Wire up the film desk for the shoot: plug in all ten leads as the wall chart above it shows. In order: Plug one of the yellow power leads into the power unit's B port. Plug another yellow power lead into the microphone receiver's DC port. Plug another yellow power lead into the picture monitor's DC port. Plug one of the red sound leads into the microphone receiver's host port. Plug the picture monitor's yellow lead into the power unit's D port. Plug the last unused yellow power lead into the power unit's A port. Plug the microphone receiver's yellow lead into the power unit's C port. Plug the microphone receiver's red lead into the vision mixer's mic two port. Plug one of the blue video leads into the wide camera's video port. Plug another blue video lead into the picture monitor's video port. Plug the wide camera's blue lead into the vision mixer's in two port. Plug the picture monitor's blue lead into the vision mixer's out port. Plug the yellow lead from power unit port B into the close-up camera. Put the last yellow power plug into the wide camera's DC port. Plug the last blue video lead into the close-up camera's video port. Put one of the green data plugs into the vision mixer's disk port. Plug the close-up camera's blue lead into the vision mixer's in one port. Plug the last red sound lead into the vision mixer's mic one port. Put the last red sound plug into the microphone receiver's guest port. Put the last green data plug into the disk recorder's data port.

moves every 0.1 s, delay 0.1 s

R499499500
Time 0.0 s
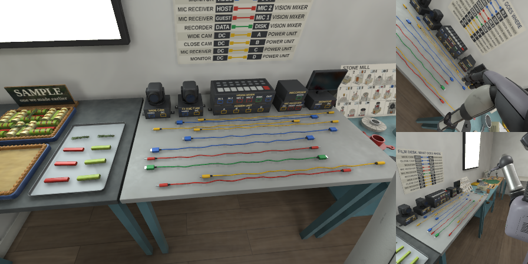C543 R622558312500600500490500599080t513490603i518589604m503590605r489590602e555518274 E494543

E500492
E500474
E500458
E500456
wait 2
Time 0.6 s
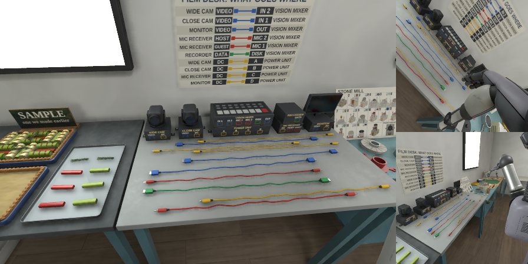C535 R622561311500600500490500599080t513490603i518589604m503590605r489590602e555521273 E494535

hold
hold
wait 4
Ri499500500m500489500r500496501
Ri497500500m500467492r500476499
Ri496500500m501452473r501449481
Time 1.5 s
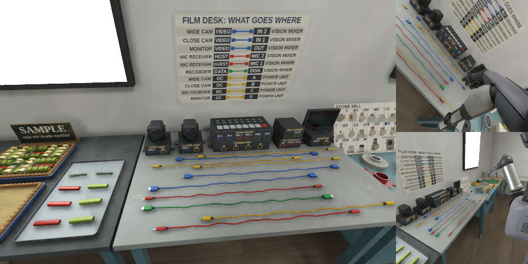C532 R622562310500600500490500599080t513490603i518589604m503587605r489589602e555522273 E494532

Ri496500500m502461461r502450459
Rm502480466r504472459
Rr502493472
Rr500500490
Rr500500495
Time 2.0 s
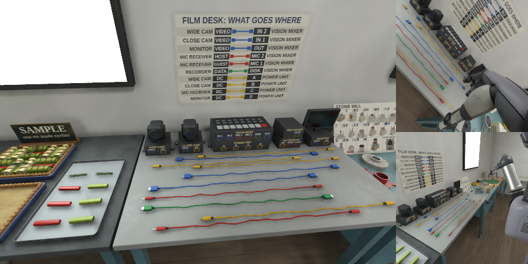C532 R622562310500600500490500599060t513489603i513589604m505537564r492534560e555522273 E494532

R498498499
R499492499e500493500
R499483499e500484500
R499474500e501476500
R498471500e501473500
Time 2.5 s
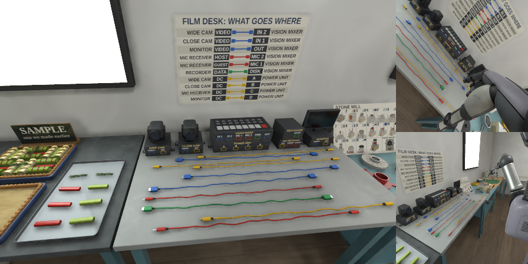C532 R622562310500600500490500599060t513489603i513589604m506536563r492534555e555522272 E494532

R498472500e501473500
R499479500e500477500
R499488499e501486500
hold
hold
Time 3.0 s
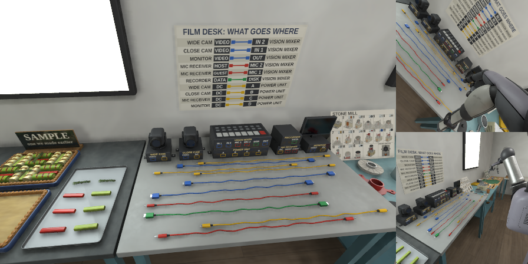C532 R622562310500600500490500599060t513489603i513589604m506536563r492534555e555522273 E494532

hold
E497503
E483519
E466540
E456552
R499499500 E463544
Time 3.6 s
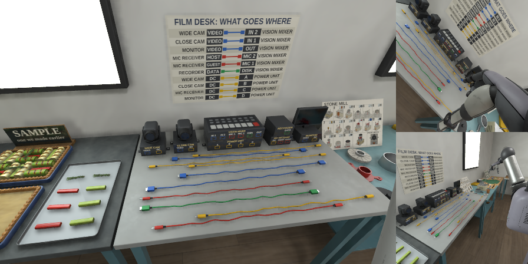C536 R617561318500600500484500599060t513489603i513589604m506536563r492534555e552521276 E490536

hold
hold
hold
hold
hold
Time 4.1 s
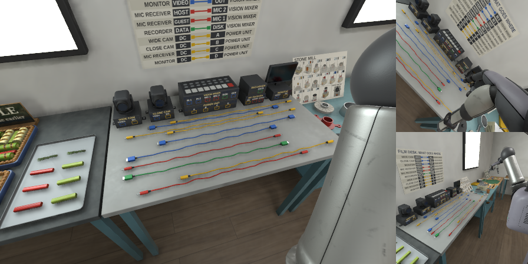C545 R604558334500600500471500596060t513489603i513589604m506536563r492534555e546518284 E483545

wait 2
B501498501
B504492503
B507485505
B510478508
B514472510
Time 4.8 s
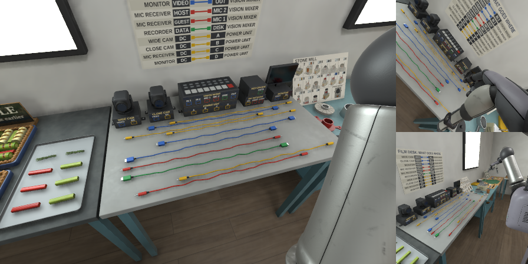C545 R605557334500600500471500596060t513489603i513589604m506536563r492534555e546518284 E483545

B517466512
B520460515
B523454517
B525450518
B527446520
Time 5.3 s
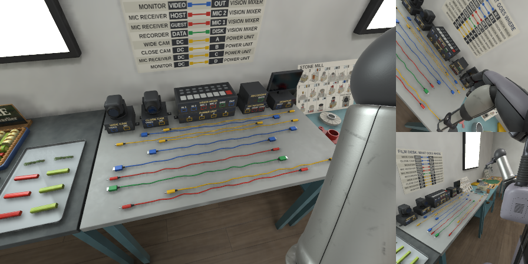C545 R604558334500600500471500596060t513489603i513589604m506536563r492534555e546518284 E483545

B529443521
B530440522
B531438523
B532436524
B532436524
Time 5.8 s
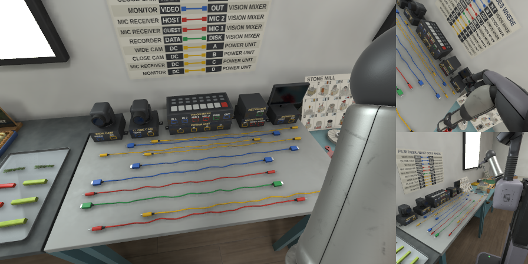C545 R604558334500600500471500596060t513489603i513589604m506536563r492534555e543518281 E483545

B532436523
B531438523
B530440523
B529442521
B528445520
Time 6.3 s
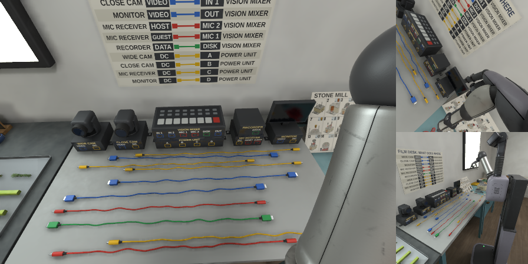C545 R604558334500600500471500596060t513489603i513589604m506536563r492534555e545518284 E483545

B526449519
B523454517
B520459515
B517465513
B514471511
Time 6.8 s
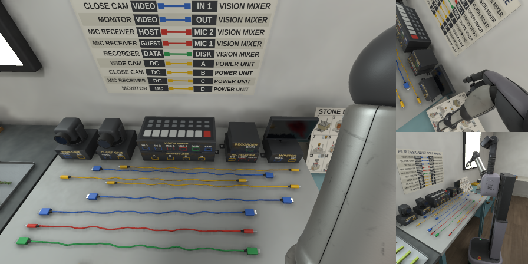C545 R604558333500600500471500596060t513489603i513589604m506536563r492534555e543518282 E483545

B511477508
B508483506
B505491503
hold
hold
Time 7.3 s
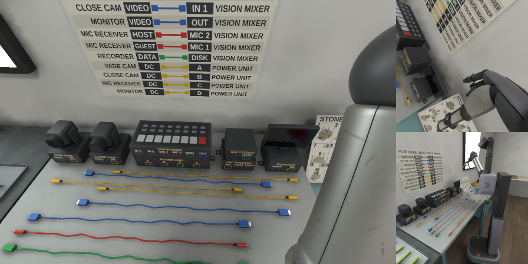C545 R604558333500600500471500596060t513489603i513589604m506536563r492534555e544518283 E483545

hold
hold
hold
hold
hold
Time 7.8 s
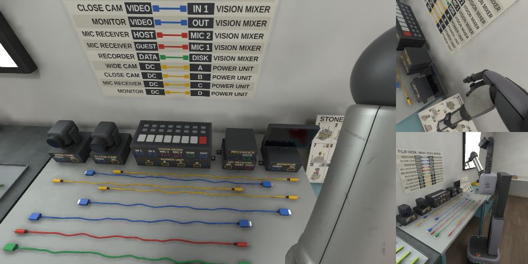C545 R604558334500600500471500596060t513489603i513589604m506536563r492534555e545518284 E483545

hold
hold
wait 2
E506513
E517535
E527554
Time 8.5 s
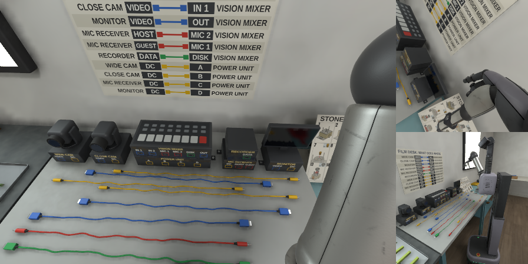C545 R605558333500600500472500596060t513489603i513589604m506536563r492534555e546518284 E483546

E528555
hold
hold
hold
hold
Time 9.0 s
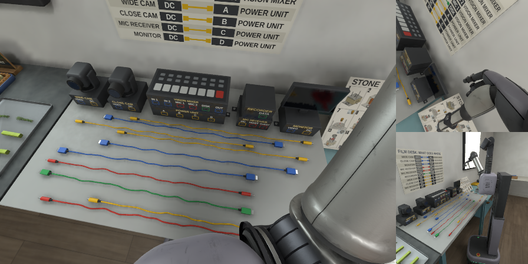C558 R616553324500600500483500598060t513489603i513589604m506536563r492534555e552513281 E490559

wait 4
R499500500500501501500
R500503500500504502500
R501507500499508504500
R502511501499513507500
R503514501498517510500e504502502
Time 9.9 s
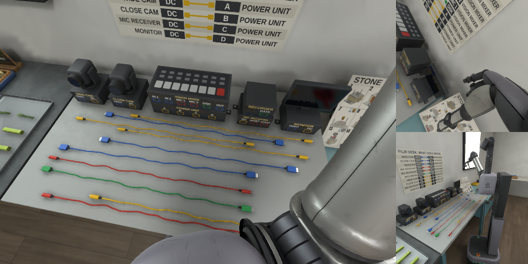C559 R616554324498600500487500599060t513489603i513589604m506536563r492534555e552514282 E490559

R504518502498522513500e506503502
R506523501498526515500e507504503
R507527501498531518500e507505504
R508531501497535520500e507505505
R508534501497539522500e508506506
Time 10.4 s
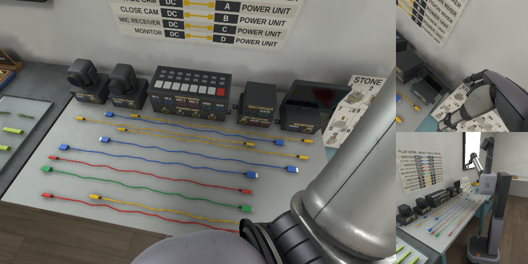C559 R618563324479598501519503598060t513489603i513589604m506536563r492534555e554515283 E490559

R510537499496543523500e508507506
R511541498496547525500e509508506
R512544495496550526500e510508507
R513547492497554527500e510509507
R513549489497557527500e510509507
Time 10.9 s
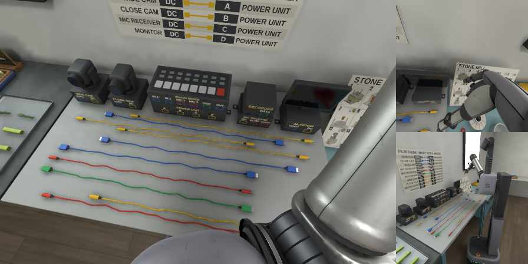C559 R622578325452585519569524568060t513489603i513589604m506536563r492534555e557518285 E490559

R514552485497560527500e510510507
R516556484498564525500e511511507
R519560488501566520500e513511506
R521561495504565512500e514511505
R519558497504562505500e514510503
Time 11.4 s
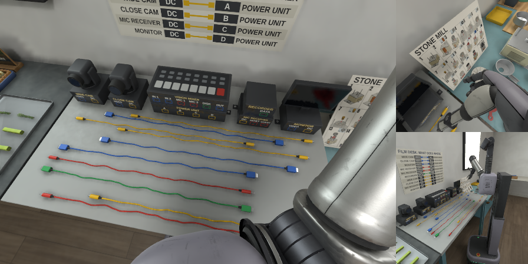C559 R630603321462566565581558488060t513489603i513589604m506536563r492534555e563523288 E490559

R514554494503559501500e513510502
R509546491502555498500e512509501
R505534493500548494500e511507501
R500521496497539491500e508505500
R494513497493532491500e506503499
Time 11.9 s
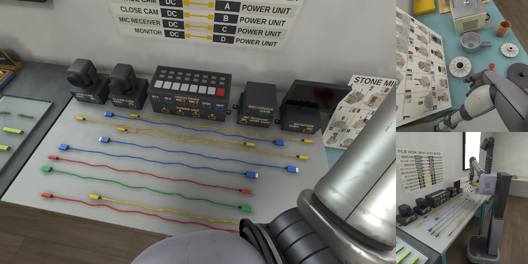C559 R637623319522563575549559436060t513489603i513589604m506536563r492534555e568526289 E490559

R485510494489529495500e505502498
R475509490485527500500e506501497
R465508487483525505500
R457507486482523508500
R451505485481520512500
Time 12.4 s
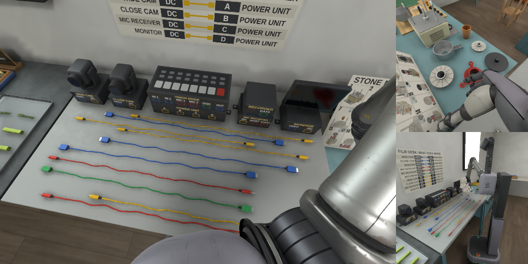C559 R632628316549571551524545414060t513489603i513589604m506536563r492534555e570526288 E490559

R447503486481518514500e505502498
R446499487482515516500e503501498
R447496488483512517500e502501499
R450494490484510517500
R454492491486508516500
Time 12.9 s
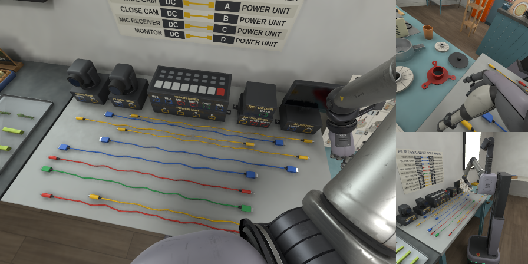C559 R608629309540590515491520402060t513489603i513589604m506536563r492534555e571526287 E490559

R460491493488506514500
R467491495490505512500
R475492496492503510500
R482494497495502507500
R490496498497501504500
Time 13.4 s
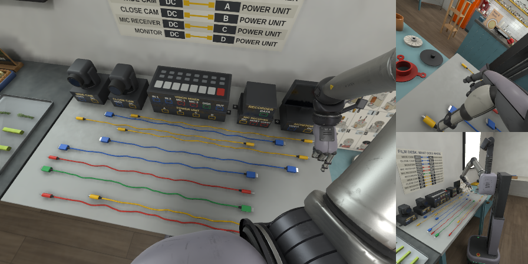C559 R594626306524597499482503402060t513489603i513589604m506536563r492534555e572527286 E490559

hold
R498499499
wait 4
R498499499
hold
hold
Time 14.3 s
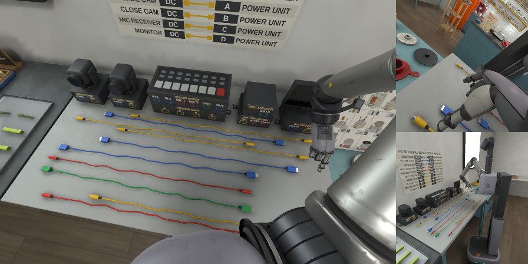C559 R591626306521598496481500402060t513489603i513589604m506536563r492534555e573527286 E490559

hold
hold
R501510507t500508501i500490499
R502522515t500511498i500484491e511523514
R504536524t500512494i500485488e518539520
R504544527t500512488i500489489e520547521
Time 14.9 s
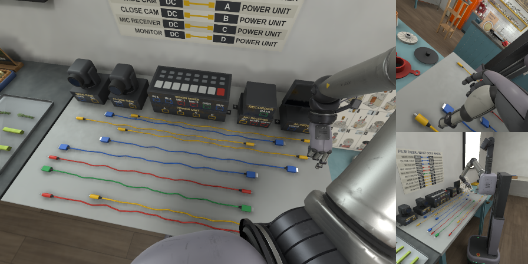C559 R592629308521598496481500402048t513496604i513578603m506536563r492534555e574530288 E490559

R504544521t500511489i501490495e513544520
R502537513501501500500t500511492i501489498e506534516
R500524505t501510496i501494499
Ri501495500
hold
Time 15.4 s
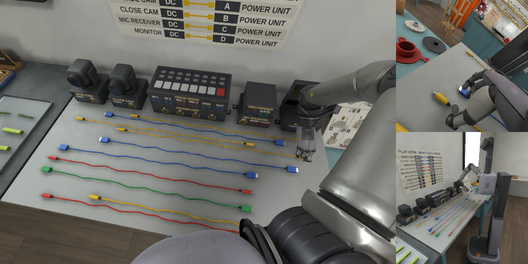C559 R593645315520598495480500402020t513515591i514561591m506536563r492534555e579546296 E490559

Rt500501500
Rt500501500i500499500
Rt500503500
Ri500496498m500500499
Ri500499500m499500500
Rt500503499i500497499m500500499
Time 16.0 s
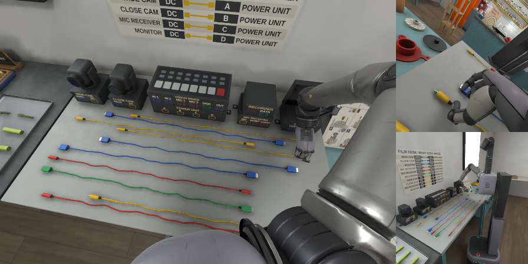C559 R593646315520598496480500402014t514520590i514557591m506536562r492534555e579546296 E490559

Rt500501500i499502501m500500501
Ri500502500
hold
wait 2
R503506500500499500500m500500499
R507512500
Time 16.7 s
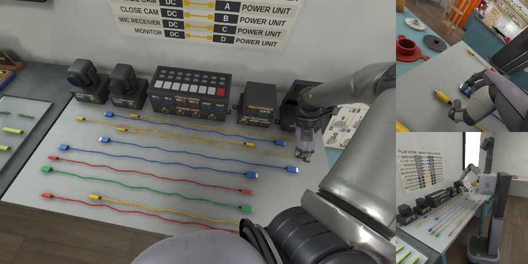C559 R593646315520598496480500402013t514522590i514558591m505536563r492534555e579546296 E490559

R508517500500499500500
R508517500500499500500
R505512500
R502506500
hold
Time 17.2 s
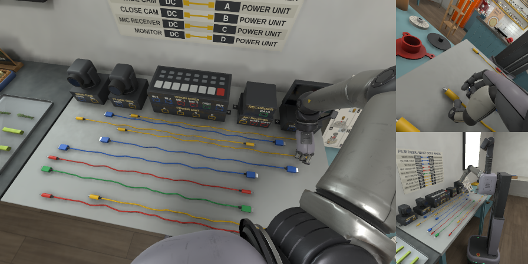C559 R596652316520598496482500402013t514522590i514558591m505536562r492534555e579552298 E490559

hold
hold
R499500499
R499502498
R499504498
R499505499
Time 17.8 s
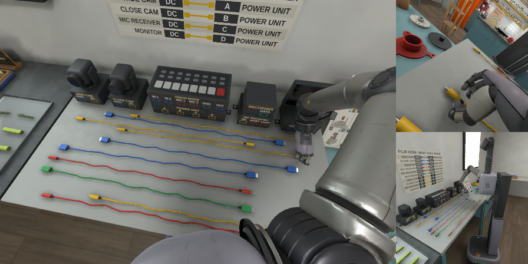C559 R596653316520598496482500402013t514522590i514558591m505536562r492534555e579552298 E490559

R499505499
R499505499
R499505499
R499505499
R499505500
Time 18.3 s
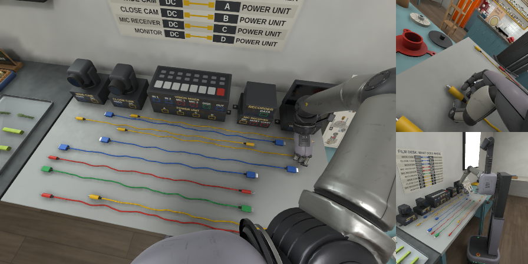C559 R596656315520598496482500402013t514522590i514558591m505536562r492534555e579554299 E490559

R499505500
R499505499
R499505499
R499499499
Rt500499501
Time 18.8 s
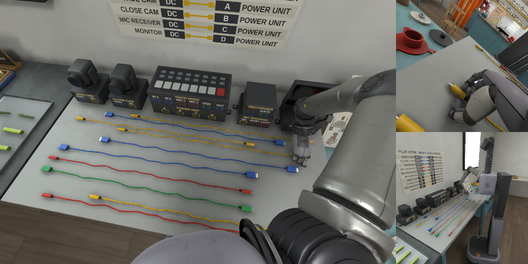C559 R596657316520598496482500402013t514522590i515558591m505536562r492534555e580555299 E490559

Ri500500501
hold
Rt500499501
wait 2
R500499499
R499498499t500503500i500497500
R499498499500500499500t500505500i500495500
R499498499i500495500
Ri500495500
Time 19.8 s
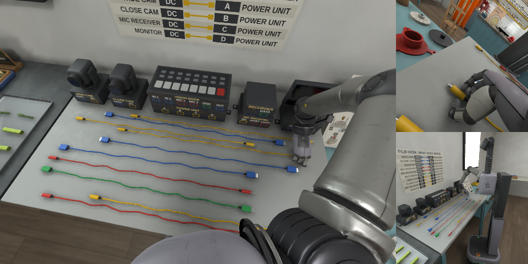C559 R596657315520598496482500402010t514523591i514555592m505536562r492534555e579555299 E490559

Ri500495500
Rt500501500i500495500
Rt500502500i500495500
Rt500499500i500499500
Rt501507496i502492495m500500499r500500499
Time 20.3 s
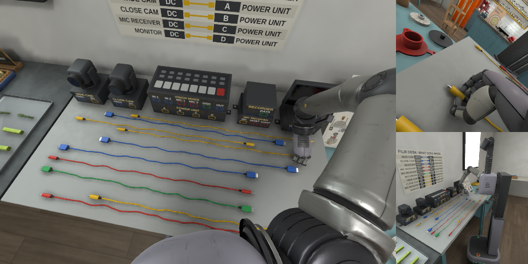C559 R596656315521598496482500402004t514526591i515549592m505536562r492534555e579554299 E490559

Rt503517490i504484488m500500498r500500497
Rt504523485i505480483m500500497
Ri504481485
Rt503522486i505479484m500500497r500500498
Rr500500498
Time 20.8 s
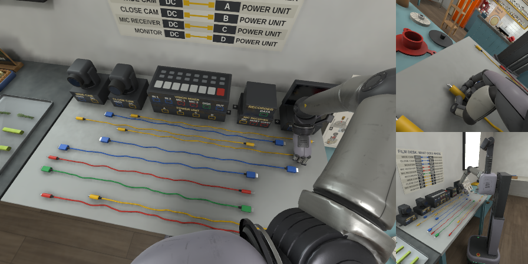C559 R596656315521598496482500402001t515528589i516547591m505536559r492534553e579554299 E490559

Rm500500497r500500498
hold
Rm500500497r500500498
R496493500501498500500
R489481501501495500500
R475473504502489500500m500501499r500501498
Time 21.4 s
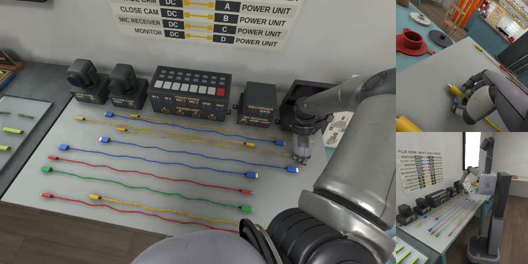C559 R596656315521598496482500402000t515529590i516547591m505536554r492534549e579554299 E490559

R456472506502482499500
R441478508503476500500
R431486510503472500500
R428492510504472501500m500501499r499501499e455482514
R426496510503472501500
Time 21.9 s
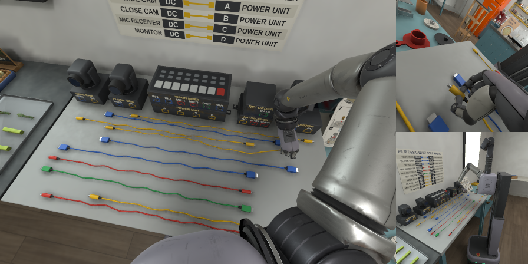C559 R575647319521598507513504401001t515529590i516547591m505537553r492535547e566541301 E490559

R426498510503473502500
R426499510503474502500
R426499510503475502500
R426499510503475502500
R426499510503475503500e451503506
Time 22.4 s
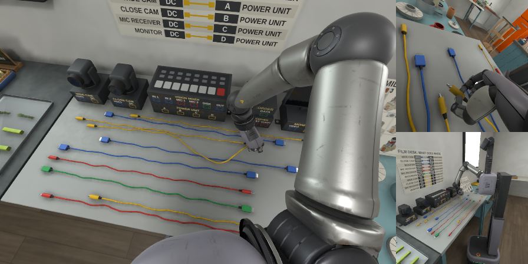C559 R544646325514597518549509413001t515529590i516547591m505538553r491536547e546539306 E490559

R426499511502475503500e451505504
R426500511502475503500
R426500511502475503500
R426500510502474504500
R426499511502473504500
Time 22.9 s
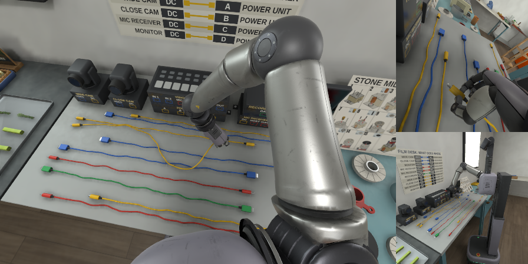C559 R516646330504597524574513434001t515529590i516547591m505538553r491536547e530541308 E490559

R427500512502471504500
R429501513502471504500e460515493
R436503515502473504500
R449507517501478503500
R465508516501484503500
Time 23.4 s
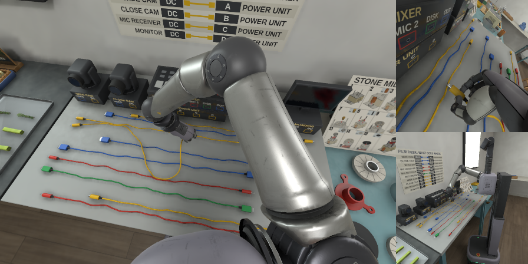C559 R486647335489596525593519469001t515529590i516547591m505538553r491536547e513548306 E490559

R482506511
hold
hold
hold
R502502506500499500500
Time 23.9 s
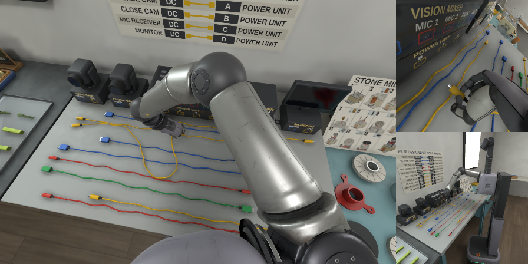C559 R477649340483596523596521483001t515529590i516547591m505538553r491536547e509553306 E490559

R504506514t502521486i505478482
R507509522501499499500
R508509527501499499500
R507507528
R506504527
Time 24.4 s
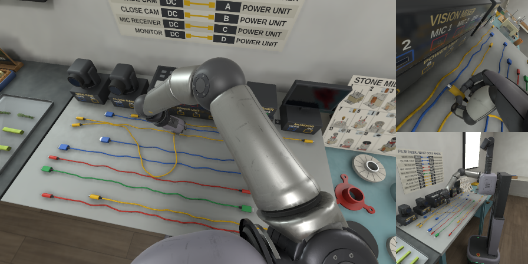C559 R479651346483596523596521484001t515529590i516547591m505538553r491536547e509557307 E490559

R505502522
R504500518
R503500514
R502499512
R501499509
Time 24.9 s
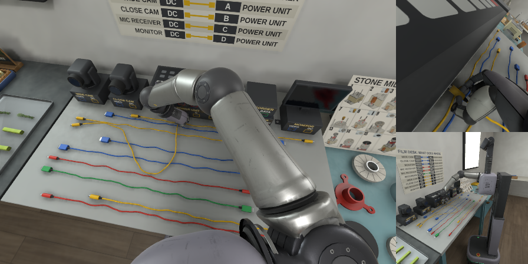C559 R481653355483596523597520484001t515529590i516547591m505538553r491536547e510563308 E490559

R501499509
R500499510
R500500511
R499500512
R498499513
